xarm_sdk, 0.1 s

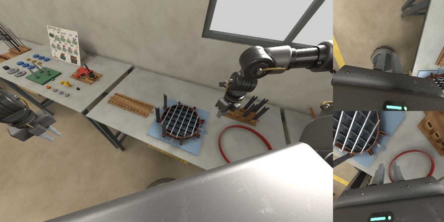R 387 -386 201, 0 0 -100, 22 -97 0, 24. L 462 400 223, 0 0 -100, 59 -81 0, 18. Base. Head -15 53. Camera 122 -19 695, 58 -16 -80, -26 -97 0
right.set_servo_cartesian([386.7, -385.6, 201.1, -179.7, 0.1, 13.0])
right.set_gripper_position(184)
left.set_servo_cartesian([461.7, 399.6, 222.8, 179.9, 0.2, 36.1])
left.set_gripper_position(136)
base.move(0.0, 0.0, 0.0)
head.move(-15.0, 53.0)

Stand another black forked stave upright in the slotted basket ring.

right.set_servo_cartesian([394.9, -445.5, 198.9, -179.7, 0.1, 22.0])
left.set_servo_cartesian([461.9, 399.7, 222.9, 179.9, 0.1, 36.1])
